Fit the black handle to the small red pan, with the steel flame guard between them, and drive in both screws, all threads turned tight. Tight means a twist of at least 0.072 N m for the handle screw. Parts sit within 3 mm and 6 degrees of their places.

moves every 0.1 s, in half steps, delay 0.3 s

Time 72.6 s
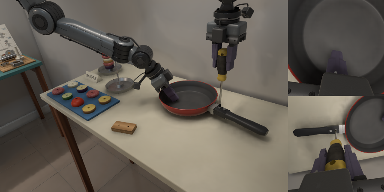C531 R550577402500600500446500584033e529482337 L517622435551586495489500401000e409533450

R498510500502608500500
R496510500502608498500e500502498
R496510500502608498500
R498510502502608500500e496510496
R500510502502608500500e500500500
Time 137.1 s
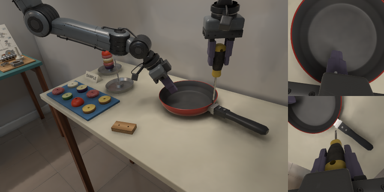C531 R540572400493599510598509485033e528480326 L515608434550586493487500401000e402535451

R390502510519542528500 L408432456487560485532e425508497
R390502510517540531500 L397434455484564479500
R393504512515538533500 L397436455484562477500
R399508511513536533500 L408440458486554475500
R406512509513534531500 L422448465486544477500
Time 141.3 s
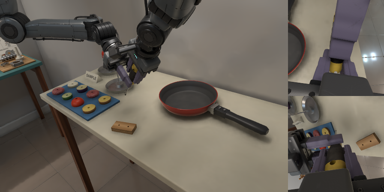C531 R482578407464577553544564437035e512491302 L482585407544564437417501444024e376538452

hold
L502500502504504496500
L507500505507510489500
L513500509514520481500e514500517
L519500514523532470500e521498528
L524498516529540461500e526496540
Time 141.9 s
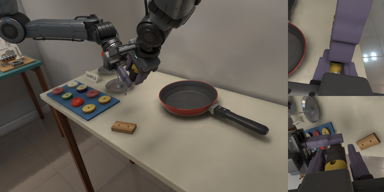C531 R482578407464577553544564437046e512491302 L482585407544564437416504446024e377538453

R500500500 L525494514530544457500e528494544
L525492510530546457500e528494542
L525488508530544457500
L523486506530544455500
L520486502530544455500
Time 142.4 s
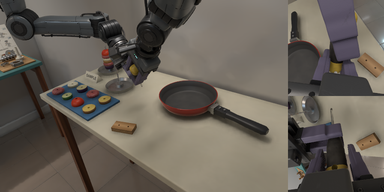C531 R482578407464577553544564437046e512491302 L488585411543564437411542482024e384537463

L520484498530544457500
L518482494530542459500
L514484495525536466500
L508488495516526474500
R500500500500500500460 L504494498509514485500
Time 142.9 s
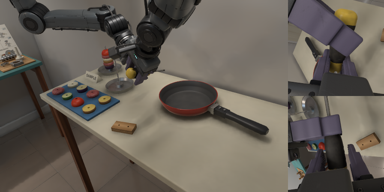C531 R482578406464577553544564437046e512491302 L494581411544564437439573532024e392534472

R500500500500500500460 L502498498
R500500500500500500460
L500498500500500500500
hold
R500500500500500500465
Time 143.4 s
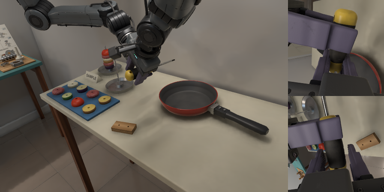C531 R482578407464577553544564437046e512491302 L496579410544564437459577549024e394533475

L500500500
hold
hold
hold
L500500500500500500518
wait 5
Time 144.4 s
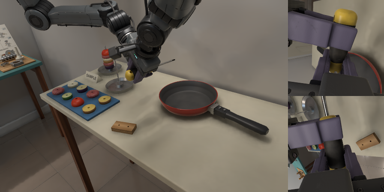C531 R482578407464577553544564437032e512491302 L496579410544564437459577549024e394533475

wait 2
L498498504
L495492509
L488482517
L480470528e481496516
R509504493498498498500 L475464536e478494520
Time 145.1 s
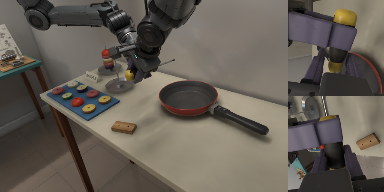C531 R482578406464577553544564437032e512491302 L496578411544564437459577549042e393533476

R525510484495498494500 L473464537
R549520469493496491500 L479470530
R574532451491492487500e510478495 L486478519
R593538439486490483500e512476497 L493488511
R600542433484488479500e510480499
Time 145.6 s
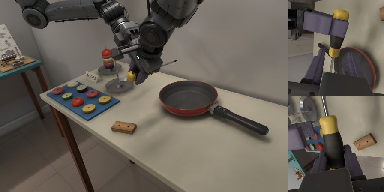C531 R486579404466579551546561436032e512489302 L490570419544564437459577549042e387531482

R604544430484488479500
R606544430482488480500
R606542430482488480500
R604542430482488482500
R604542430482488482500
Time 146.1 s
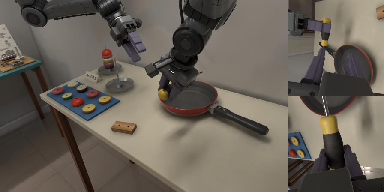C531 R512591386475590536562543434032e515485302 L488568421544564437459577549042e386531483

R604542430482486482500
R602540432480486484500
R599538437482488484500e518508539
R589536442485490485500
R583534444485490485500
